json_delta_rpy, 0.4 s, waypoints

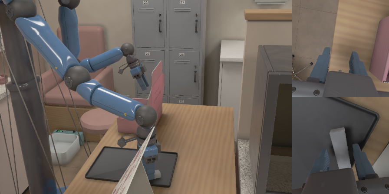R 619 -428 31, 0 1 -100, 50 -87 -1, 48. L 456 252 103, 41 -1 -91, -2 -100 0, 40. Base. Camera 857 -1396 730, -22 90 -38, 97 22 -3

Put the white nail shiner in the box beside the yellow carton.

{"right": {"position": {"x": 0.6, "y": 0.1, "z": -6.2}, "rotation": {"roll": 0.0, "pitch": -0.2, "yaw": 0.0}}, "left": {"position": {"x": -0.3, "y": 0.0, "z": 0.1}}, "base": {"forward": -0.1, "left": 0.2, "turn_left": 0.0}}
